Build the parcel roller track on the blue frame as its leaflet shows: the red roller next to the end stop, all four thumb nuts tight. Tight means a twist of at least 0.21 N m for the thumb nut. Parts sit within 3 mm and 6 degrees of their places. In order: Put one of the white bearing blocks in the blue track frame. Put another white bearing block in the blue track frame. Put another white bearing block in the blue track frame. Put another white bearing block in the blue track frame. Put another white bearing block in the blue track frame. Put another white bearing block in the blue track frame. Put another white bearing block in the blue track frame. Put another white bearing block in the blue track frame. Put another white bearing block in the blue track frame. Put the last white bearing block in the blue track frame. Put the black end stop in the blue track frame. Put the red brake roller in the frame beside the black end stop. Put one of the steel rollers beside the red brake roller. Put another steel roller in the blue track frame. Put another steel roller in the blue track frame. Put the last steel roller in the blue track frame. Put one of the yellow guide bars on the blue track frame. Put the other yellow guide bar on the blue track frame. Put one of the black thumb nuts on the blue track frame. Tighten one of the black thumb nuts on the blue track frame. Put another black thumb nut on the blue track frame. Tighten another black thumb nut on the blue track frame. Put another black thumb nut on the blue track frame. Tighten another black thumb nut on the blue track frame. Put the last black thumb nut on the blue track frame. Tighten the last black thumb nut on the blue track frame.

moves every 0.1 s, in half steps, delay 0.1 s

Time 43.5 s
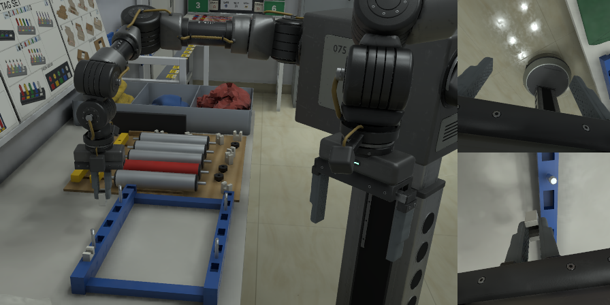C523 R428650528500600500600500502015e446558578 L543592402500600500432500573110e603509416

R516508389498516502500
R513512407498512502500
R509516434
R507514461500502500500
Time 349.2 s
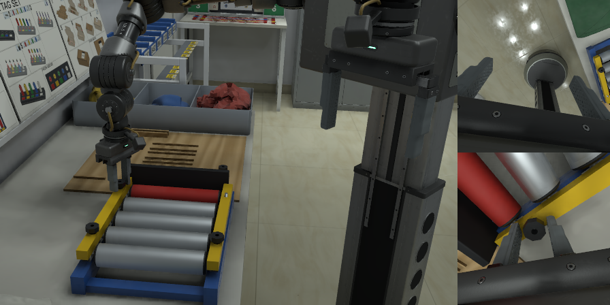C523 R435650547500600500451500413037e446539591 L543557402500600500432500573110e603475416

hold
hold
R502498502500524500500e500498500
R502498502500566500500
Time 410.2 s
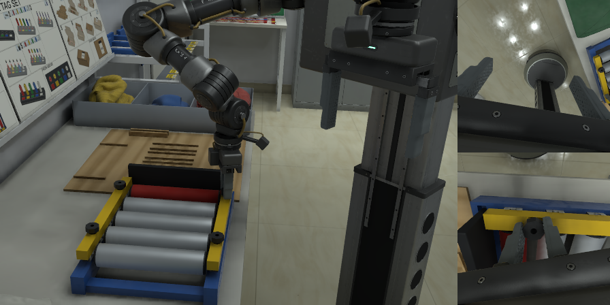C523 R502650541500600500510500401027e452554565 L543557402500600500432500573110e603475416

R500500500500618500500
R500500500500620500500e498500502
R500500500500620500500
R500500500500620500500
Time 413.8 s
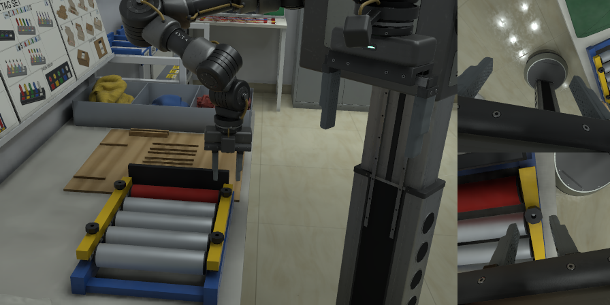C523 R502636540500600499600500500044e450544562 L543557402500600500432500573110e603475416

R504432501502498498500e512370446
R506454499e540336411
R496470499502500500500e559334405
R493482497e548396439
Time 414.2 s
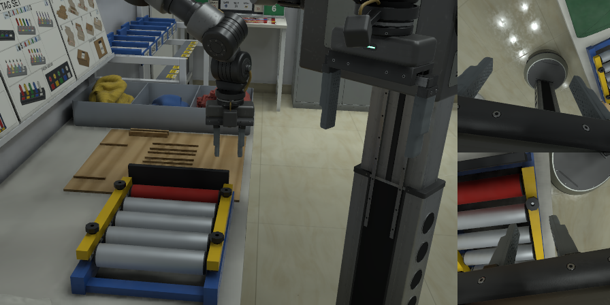C523 R503622541500600500600500501044e453518551 L543557402500600500432500573110e603475416

R496492499
hold
hold
hold
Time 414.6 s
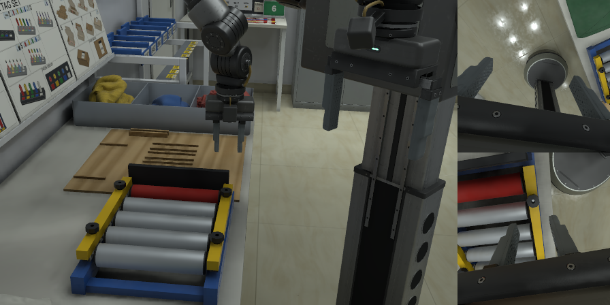C523 R502620540500600500600500500044e459505544 L543557402500600500432500573110e603475416

hold
R494502501500492500514e489514520
R482508505500482500500e472526546
R467514511500472500500e462538570
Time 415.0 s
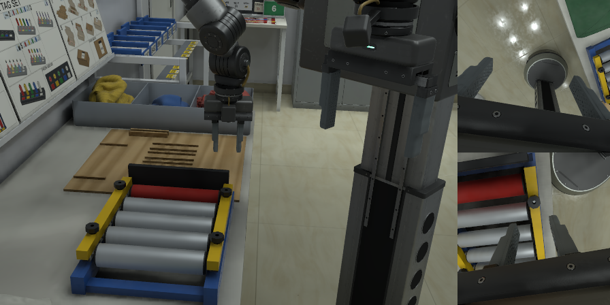C523 R501620541500600500600500504044e456507548 L543557402500600500432500573110e603475416

R458518514498466500500e461544582
R456520516498462500500e466544584
R456520514500460500500e471546583
R457518510500460502500e477542578
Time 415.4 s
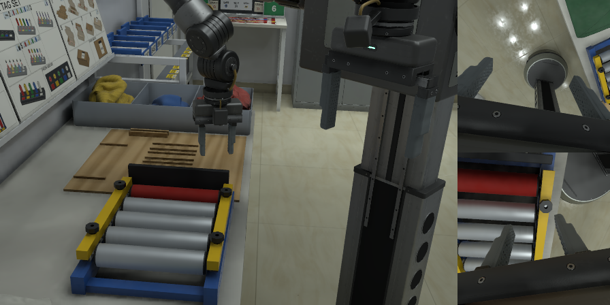C523 R494623543501600500597499524058e450513560 L543557402500600500432500573110e603475416

R457518510500460502500e481538579
R455518512500460500500e487538577
R454520515500460500500e490538572
R454520515498460500500e494538568 Le502500500
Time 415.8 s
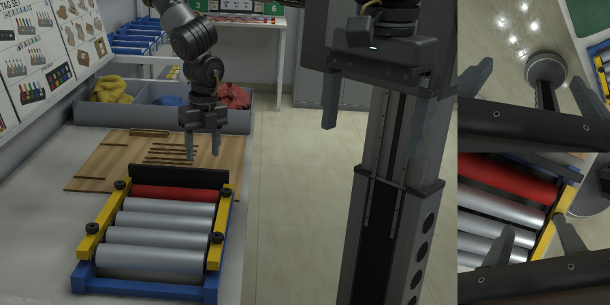C523 R486627545500600500587499549058e446521576 L543557402500600500432500573110e603475416

R455520512498460500500e497536563 Le502498500
R455520512500460502500e498536559
R455518510500460502500e501532552
R453518513500460502500
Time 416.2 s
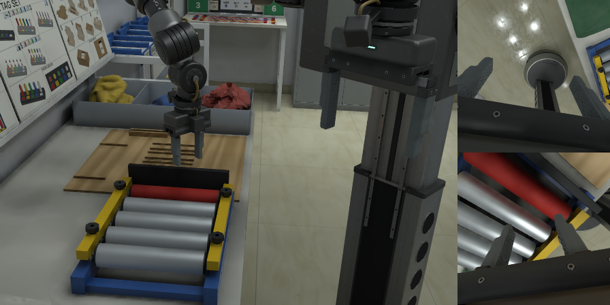C523 R477631548501600500570500571058e446528589 L543557402500600500432500573110e603475416

R453518513500460500500
R455518512500460500500
R455520512498460500500
R455520512498460500500
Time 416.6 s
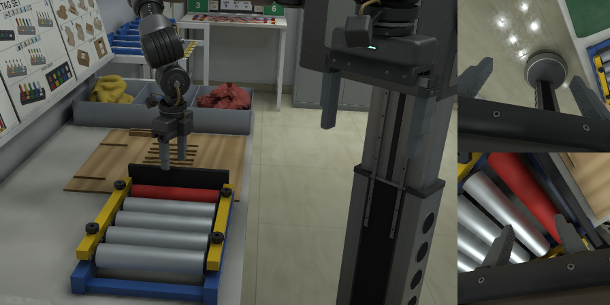C523 R467635550500600500548499588058e446531596 L543557402500600500432500573110e603475416

R455518512500462500500
R457516510500462502500
R461516510500466502500e503514522
R471514508500474500500
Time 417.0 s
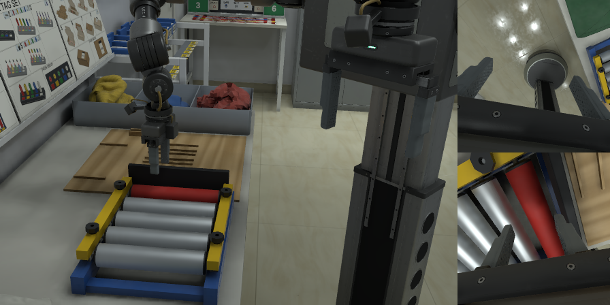C523 R459638553500600500523500597058e447532600 L543557402500600500432500573110e603475416

R481510507500482500500
R488504504
R496502503500496500500
R500500500500498500500
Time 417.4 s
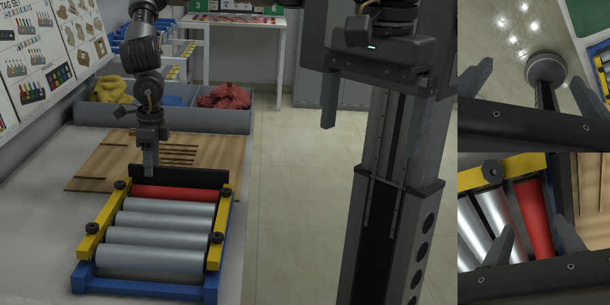C523 R454641554500600500510500600058e447534602 L543557402500600500432500573110e603475416

hold
hold
hold
R500494500
R500472500
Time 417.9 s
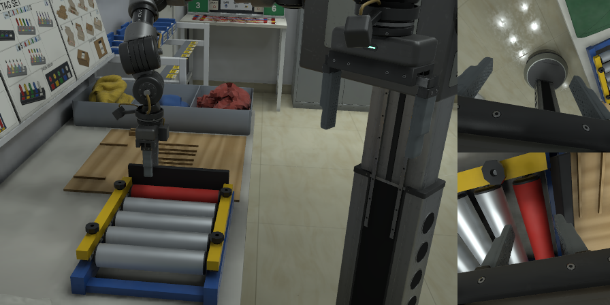C523 R454641554500600500509500600058e447534602 L543557402500600500432500573110e603475416

R502446500
R513422504500494500500
R525414508500488500500
R538422515500476500500
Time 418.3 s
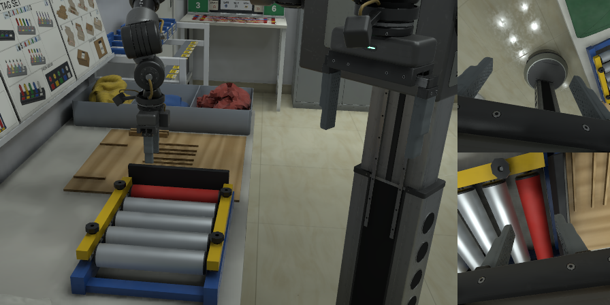C523 R455629554500600500506500600058e447530605 L543557402500600500432500573110e603475416

R547436518500466500500
R553448521502458500500
R558452522502458500500e503472510
R558454522500460500500e505472507
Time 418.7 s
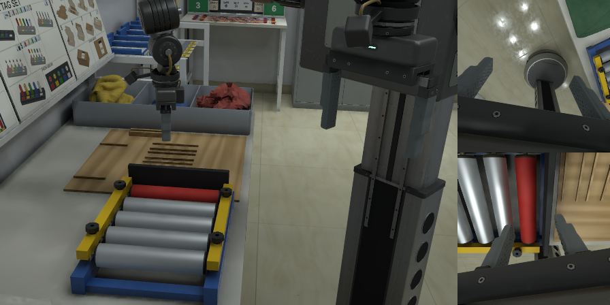C523 R465617558500600500483500599058e449523610 L543557402500600500432500573110e603475416

R553458521500464500500
R543466516500470498500
R530476512502478498500
R517488506502488498500
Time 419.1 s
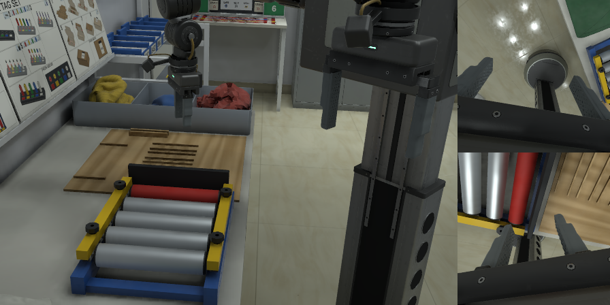C523 R474609562500600499461500592058e449519612 L543557402500600500432500573110e603475416

hold
hold
hold
hold
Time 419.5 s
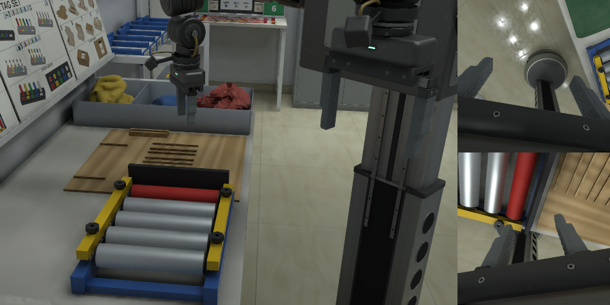C523 R475608562500600500458500591058e449518612 L543557402500600500432500573110e603475416

hold
hold
hold
hold
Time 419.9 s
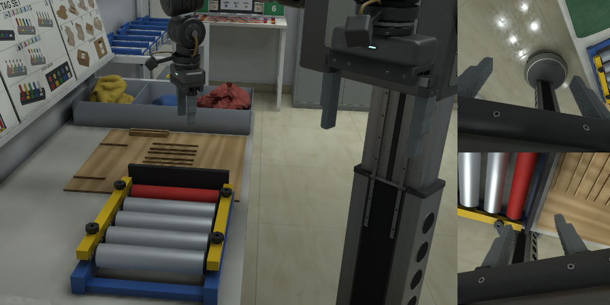C523 R476608562500600500458500591058e449518612 L543557402500600500432500573110e603475416

hold
hold
hold
hold
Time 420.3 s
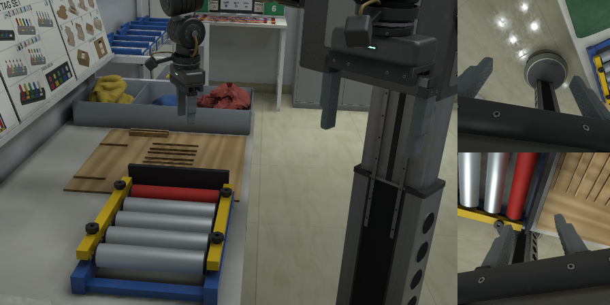C523 R476608562500600500458500591058e449518612 L543557402500600500432500573110e603475416

done
